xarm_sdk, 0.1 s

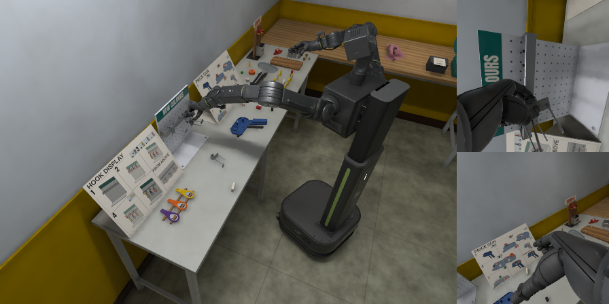R 432 -7 403, 28 79 -54, 92 -37 -7, 81, tips 13 -10 103, 18 89 104, 3 90 105, -11 90 102, -24 88 86. L 503 631 223, -9 63 -77, -99 -10 3, 14, tips 17 -43 100, 17 -70 105, 3 -68 105, -7 -28 56, -17 -29 51. Base. Camera -505 1230 1154, 55 -45 -70, -64 -77 0
right.set_servo_cartesian([431.8, -7.2, 403.0, -172.2, -56.8, 61.5])
right.set_gripper_position(850)
right.move_thumb(12.5, -10.4, 103.3)
right.move_index(17.8, 89.0, 104.3)
right.move_middle(3.3, 89.6, 105.3)
right.move_ring(-10.6, 89.9, 102.2)
right.move_little(-23.7, 87.8, 85.8)
left.set_servo_cartesian([503.4, 630.5, 223.4, 177.6, 39.8, -85.8])
left.set_gripper_position(144)
left.move_thumb(16.5, -42.8, 100.3)
left.move_index(17.0, -69.8, 105.3)
left.move_middle(3.0, -68.4, 104.9)
left.move_ring(-7.4, -27.8, 56.4)
left.move_little(-16.6, -28.8, 51.1)
base.move(0.0, 0.0, 0.0)

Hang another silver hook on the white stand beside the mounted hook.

right.set_servo_cartesian([431.8, -7.0, 403.0, -172.3, -56.8, 61.6])
left.set_servo_cartesian([529.3, 638.5, 238.1, 180.7, 51.1, -82.8])
left.set_gripper_position(0)
left.move_thumb(16.9, -52.0, 95.3)
left.move_index(17.0, -62.8, 105.0)
left.move_middle(3.2, -64.4, 104.2)
left.move_ring(-7.4, -28.0, 55.9)
left.move_little(-16.0, -28.4, 51.4)
base.move(-0.1, -0.1, 0.0)
